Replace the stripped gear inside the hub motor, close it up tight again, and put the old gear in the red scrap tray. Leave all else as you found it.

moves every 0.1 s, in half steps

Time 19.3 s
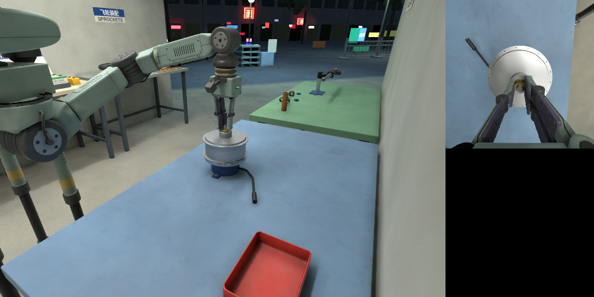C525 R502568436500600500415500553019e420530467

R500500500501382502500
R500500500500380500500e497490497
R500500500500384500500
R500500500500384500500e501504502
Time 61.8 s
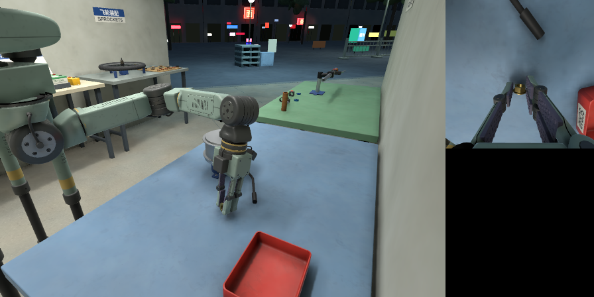C525 R501603379487599489567500426025e447552451

R500480500503500495500
R499488498510500487500
R497492500518502477500
R496496498522502471500
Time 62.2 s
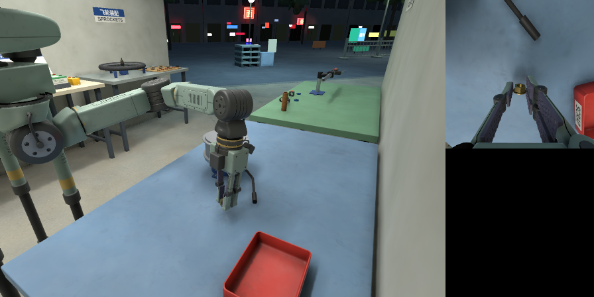C525 R501600379496600495567499426025e447548451

R496498495527502467500
R496500495529502466500
R496498495529502466500
R496498498527502464500
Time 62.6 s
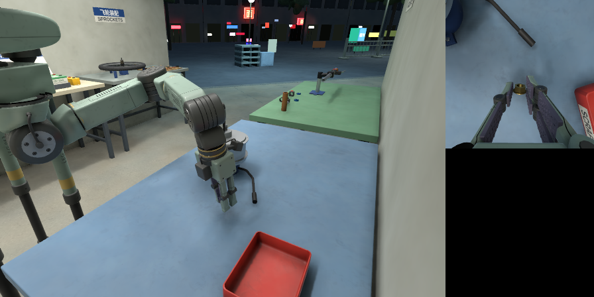C525 R500599378520597515565498424025e446538449

R496498498527502464500
R496500498529502466500
R496500495529502466500
R496500495529502466500e518474453
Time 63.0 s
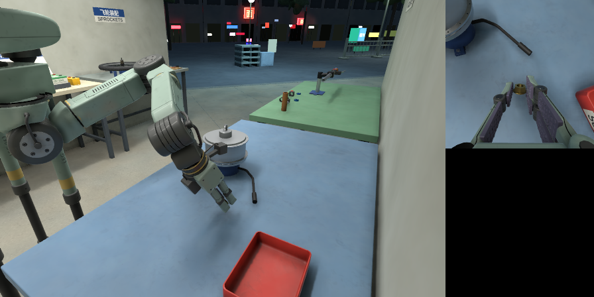C525 R499599378543584533564497423025e447530442

R495500497530502464500
R495500497530500467500
R495500497531500466500
R496502495530500467500
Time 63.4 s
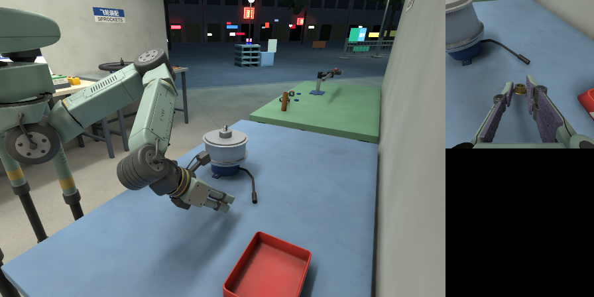C525 R498599377562562549563499422025e452526430

R496504495527502467500
R495504497522502474500
R496506498517500480500
R499512498509498489500
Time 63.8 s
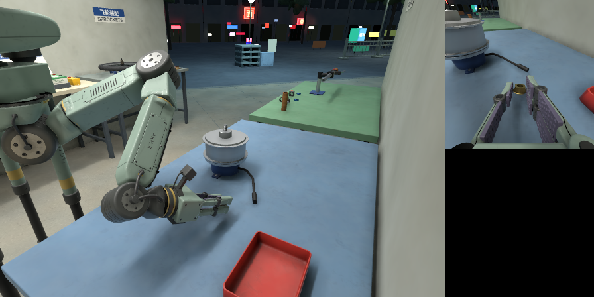C525 R498600376572540556562499421025e457528418

R500518500
R498520501
R500516500
R500510500
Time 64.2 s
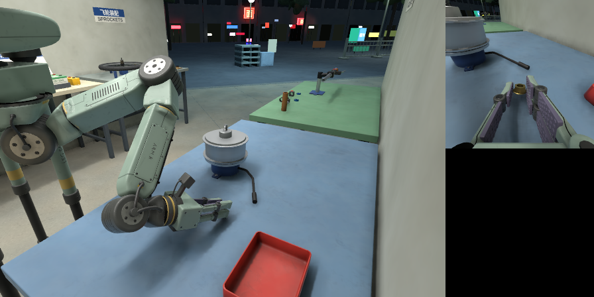C525 R497604376573537557562500422025e459531416

R500504500
hold
hold
R500502500501500502514
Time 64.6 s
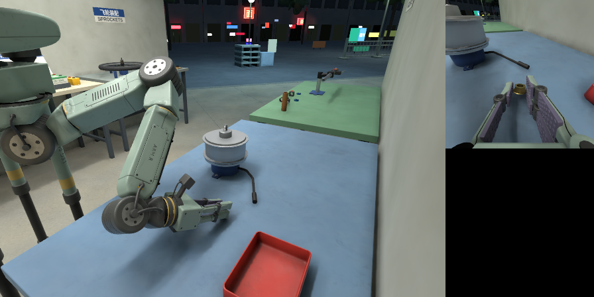C525 R498604376573537557562499422025e459531416

hold
hold
hold
hold
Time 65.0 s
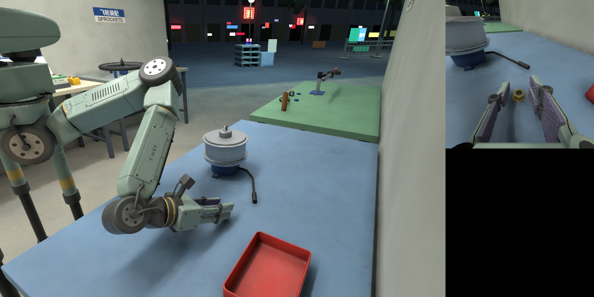C525 R498604376573537558562500422038e459531416

hold
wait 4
R500490500500502500518
R500472500
R501442504498500501500
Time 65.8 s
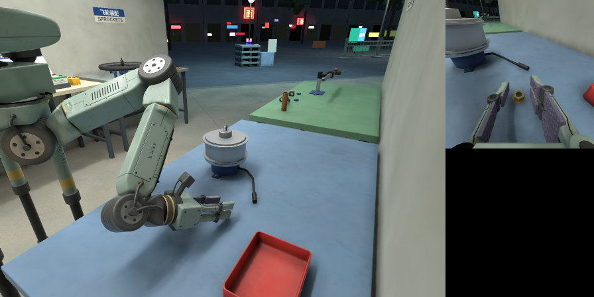C525 R498602376573537557561500421043e458529416

R501416510498500501500
R502400524498502504500e451444560
R502398537498506507500e444462586
R504400551498508507500e438484610
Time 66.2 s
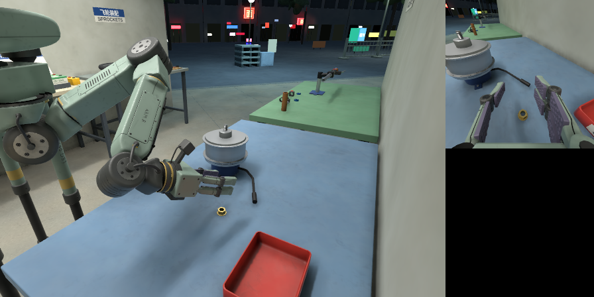C525 R498583380573540555560501420057e449519428

R506404563496510508500e433504619
R506414576495510509500e424516624
R507420586495512509500e406512618
R508430593495514509500e394516613
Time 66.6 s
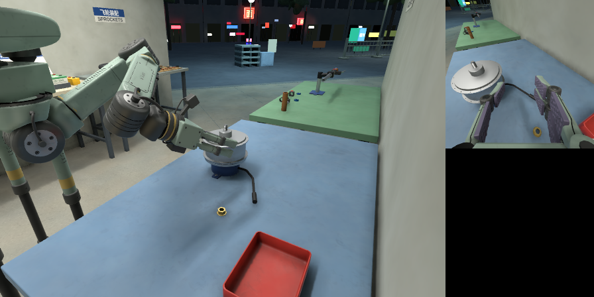C525 R498564395574547548553502415057e432520452

R507438596495516509500e404552607
R508448600493518511500e406570600
R509458607493518511500e400570589
R508472609495518509500
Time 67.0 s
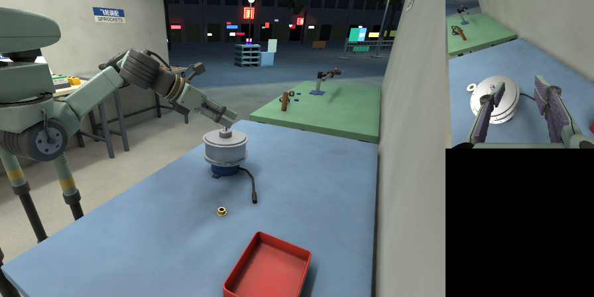C525 R500553415575555536542501409057e412532473

R506488607495518509500
R505510587495516507500
R505530561495512504500
R503556531
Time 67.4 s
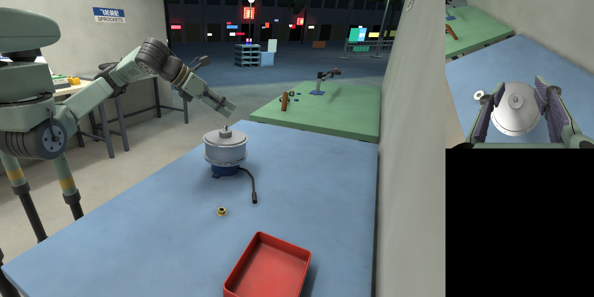C525 R501554433575561525532500405057e396544482

R500572513
R500568500
R500556500500500500500
R500542500
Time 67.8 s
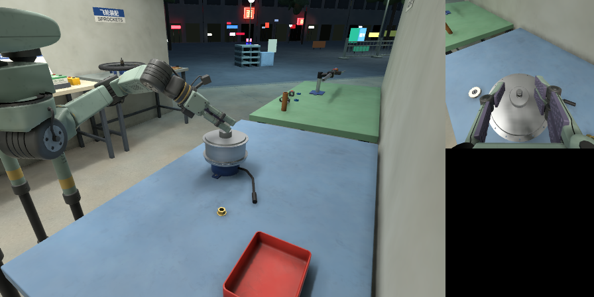C525 R501567435576561524531500405057e394552484

R499532498
R499516498
hold
hold
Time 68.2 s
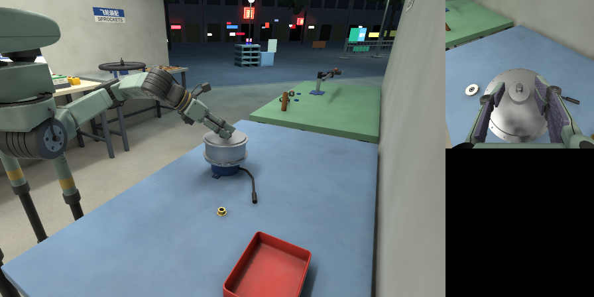C525 R501572435576561524531500405057e393555484

R500500500500500500460
R500500500500500500460
R500500500500500500460
R500500500500500500460
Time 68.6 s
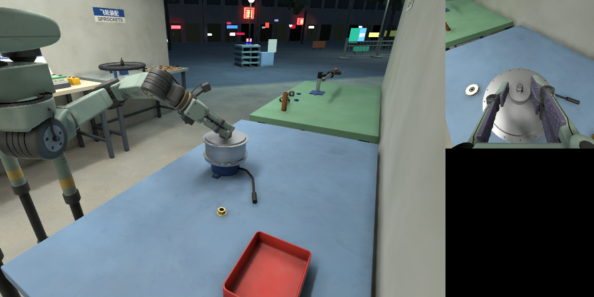C525 R501572435576561524531500405042e393555484

R500500500500500500460
R500500500500500500490
R500500500500500500490
R500500500500500500490
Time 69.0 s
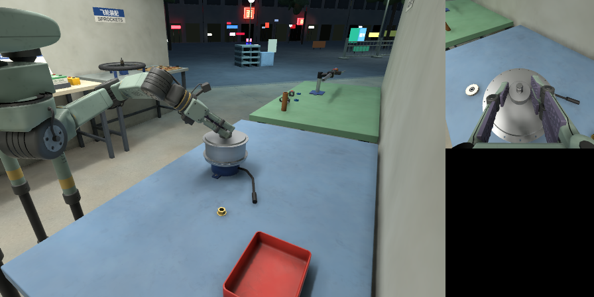C525 R501572435576561525531500405042e393555484

R500498500
R500486500
R500470500
R500440500
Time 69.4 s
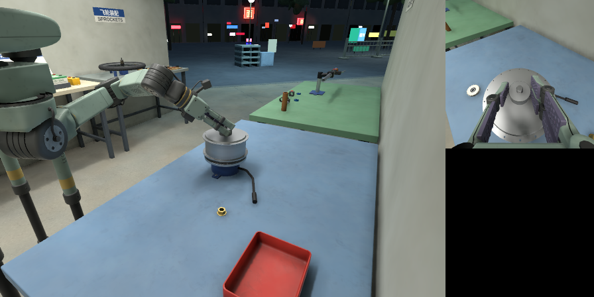C525 R501568435575562524531500405042e394553484

R500420500
R500408500
R499402498
R499400498
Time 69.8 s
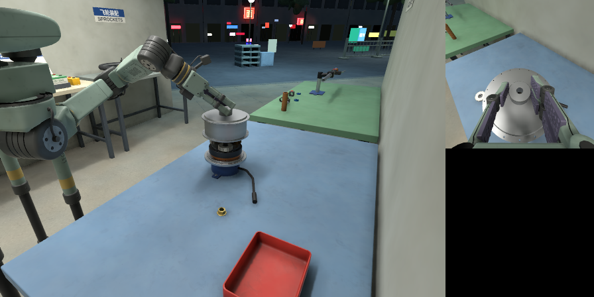C525 R501550435575562524531500405042e396545482

R502404499502500499500
R512420493502502499500
R529440481502504499500
R557462465499508498500
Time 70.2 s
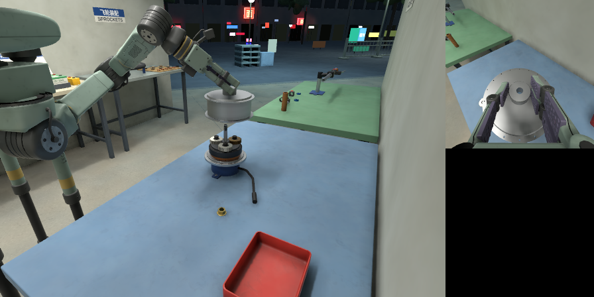C525 R505535433575562523529500404042e400536478

R581482450500512500500
R595504439500514500500
R596518437502514499500
R590532440500514497500
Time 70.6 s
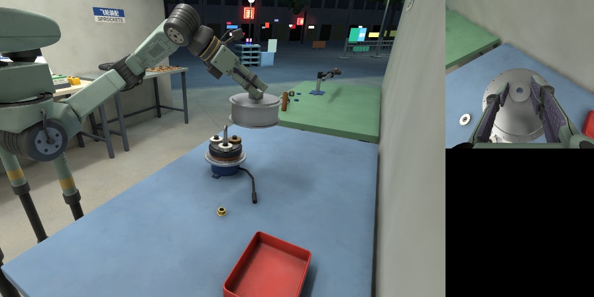C525 R524537421577562516520500402042e416533471

R589540444499514498500
R586552444499514498500
R581558447500512497500
R575568450500512497500
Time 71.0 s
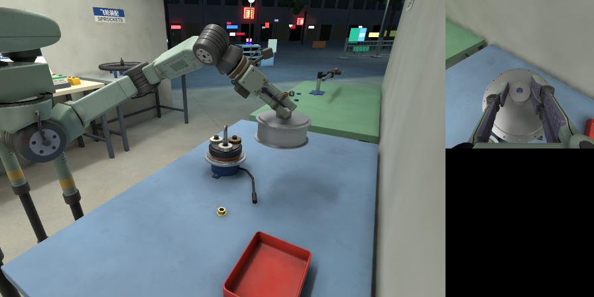C525 R543549410578562509511500401042e430538464

R571576454502512499500
R560586460500510500500
R551592465499508498500
R539600472499506498500
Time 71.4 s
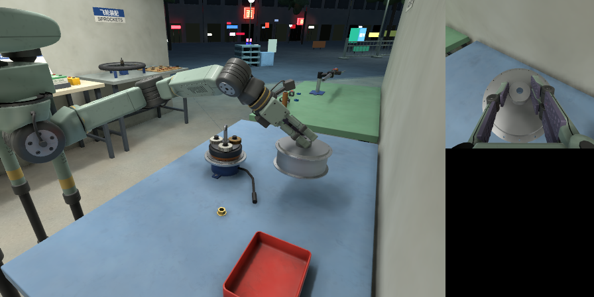C525 R555567402579561503504500400042e440548459

R526598481500504497500
R512584490
R502562493500502500500
R496540498
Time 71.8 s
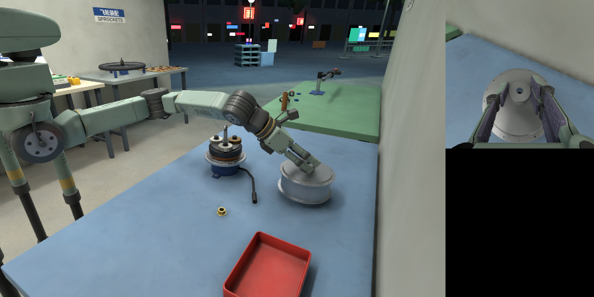C525 R558584400579561502503500400042e443557458

R497526500
R498510501
R497502500
hold
hold
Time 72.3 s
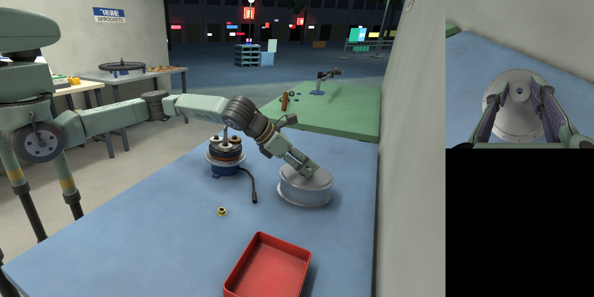C525 R558586400579561502503499400042e442560458

R499504498503502500515
hold
hold
hold
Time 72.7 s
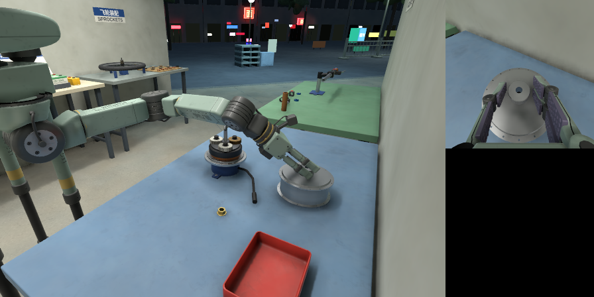C525 R558586400579561502502500400054e442560458

hold
hold
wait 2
R501492502
R500482500e499482498
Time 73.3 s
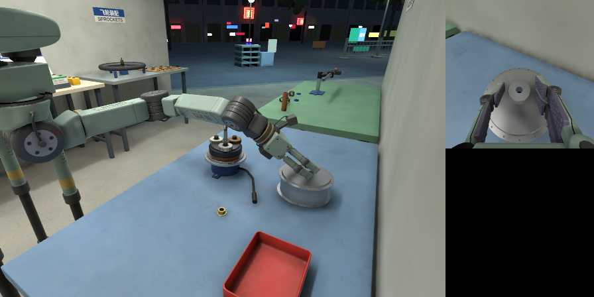C525 R558586400579561502502500400057e442559458

R500460500
R500436500
R495420504497498503500
R485422513496496508500
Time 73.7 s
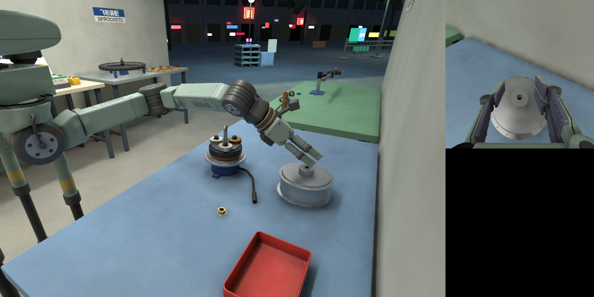C525 R558574400579561502503500400057e442552457

R468434530493494519500
R446442548489490530500
R431456561485484538500
R422470566484482543500
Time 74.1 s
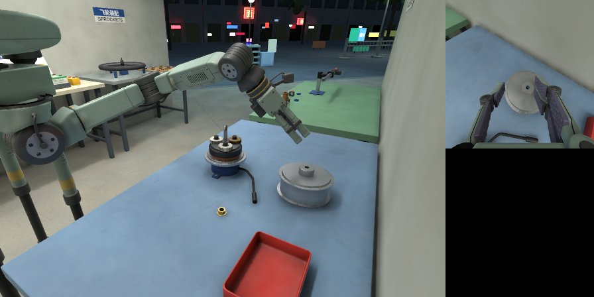C525 R548562409566575502511493401057e438544459

R420482567485482544500
R420490570488480544500
R419496571489478546500
R419506568492478546500
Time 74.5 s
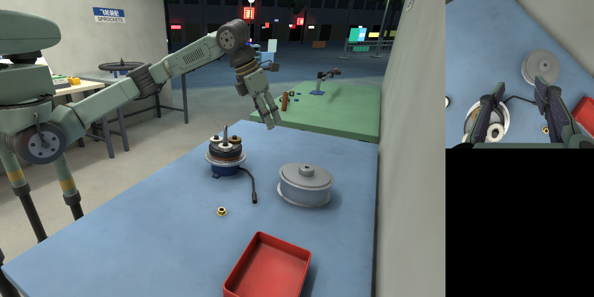C525 R531559422540592501527489404057e433538462

R419514568493476548500
R420522570495476546500
R428534563496478542500e478484514
R442548552499482533500e477488516
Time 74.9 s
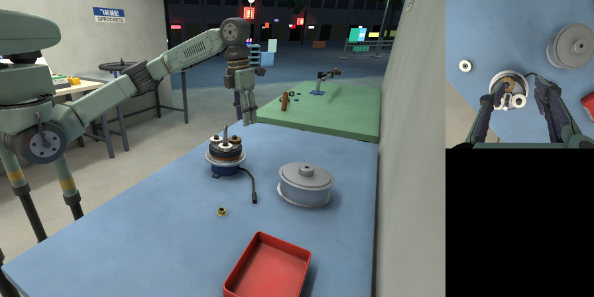C525 R515563436511599500544495410057e429536464

R460550533501488523500
R482544515
R495528504501498504500
hold
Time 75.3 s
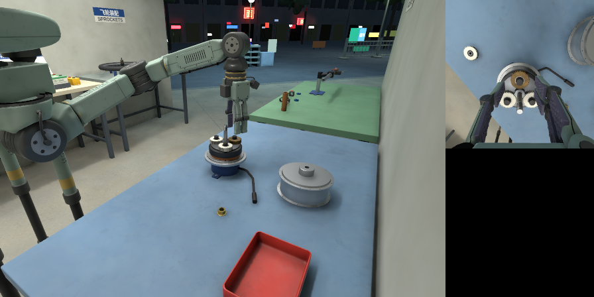C525 R510572440501600500549500413057e427537466

R500504500
hold
hold
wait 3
R500510500500502500472
